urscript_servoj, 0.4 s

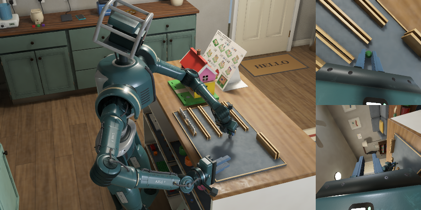R joints 38 84 -67 109 42 29 -61, 489 -287 275, 74 68 -1, -1 0 -100, 24. L joints 56 28 -80 82 -147 91 113, 530 217 45, 28 42 -87, 84 -55 1, 19. Torso joints 471. Base. Camera 415 -1360 1213, -15 83 -54, 99 16 -2
servoj([0.6645, 1.4602, -1.1714, 1.9024, 0.7383, 0.4995, -1.0592]) # right
rq_move(200) # right
servoj([0.9757, 0.4907, -1.3985, 1.4335, -2.5627, 1.5802, 1.9788]) # left
rq_move(212) # left
set_torso([0.471])
set_base([0.000, 0.000, 0.0000])

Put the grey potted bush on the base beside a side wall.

servoj([0.9929, 0.5137, -1.3854, 1.4809, -2.5465, 1.6156, 1.9747]) # left
rq_move(254) # left
set_base([0.000, 0.000, -0.0001])
